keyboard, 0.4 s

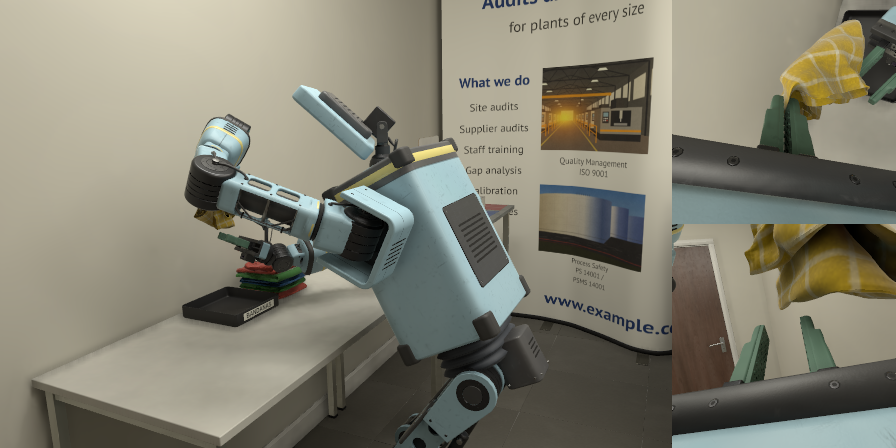R -335 353 1666, -67 -47 -58, -65 0 76, 34. L -371 192 1651, -49 70 52, 62 70 -36, 4. Base. Camera 616, -1 19 98, 100 4 0

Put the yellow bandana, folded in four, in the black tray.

R> a1 r3 s1
